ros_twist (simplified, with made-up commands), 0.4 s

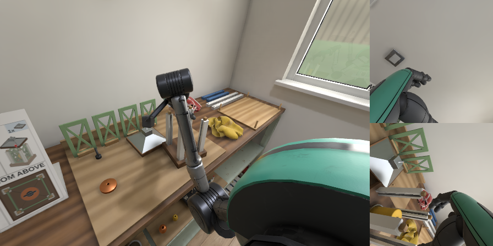R 432 -391 243, -5 -67 -74, 99 -10 2, 73, tips 15 2 124, 24 90 125, 6 90 125, -10 40 66, -21 39 60. L 465 295 500, 22 -97 2, -97 -22 -8, 96, tips 15 12 123, 21 -106 124, 4 -106 125, -13 -107 122, -28 -104 102. Base. Head -44 30. Camera 111 -63 499, 57 -60 -56, -69 -72 7

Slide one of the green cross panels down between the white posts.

right_twist: {linear: {x: 0.168, y: 0.198, z: 0.006}, angular: {x: 0.22, y: -0.26, z: 0.34}}
right_gripper: {position: 0.038}
right_thumb: {thumb_x: 0.000, thumb_y: 0.034, thumb_z: 0.000}
right_index: {index_x: 0.000, index_y: -0.040, index_z: 0.000}
right_middle: {middle_x: 0.000, middle_y: -0.036, middle_z: 0.000}
right_ring: {ring_x: 0.000, ring_y: 0.000, ring_z: 0.000}
right_little: {little_x: 0.000, little_y: 0.000, little_z: 0.000}
left_twist: {linear: {x: 0.000, y: 0.000, z: 0.000}, angular: {x: 0.00, y: 0.00, z: 0.00}}
left_gripper: {position: 0.096}
left_thumb: {thumb_x: 0.000, thumb_y: 0.000, thumb_z: 0.000}
left_index: {index_x: 0.000, index_y: 0.000, index_z: 0.000}
left_middle: {middle_x: 0.000, middle_y: 0.000, middle_z: 0.000}
left_ring: {ring_x: 0.000, ring_y: 0.000, ring_z: 0.000}
left_little: {little_x: 0.000, little_y: 0.000, little_z: 0.000}
cmd_vel: {linear: {x: 0.000, y: 0.000}, angular: {z: 0.000}}
head: {pan: 0.00, tilt: 0.00}
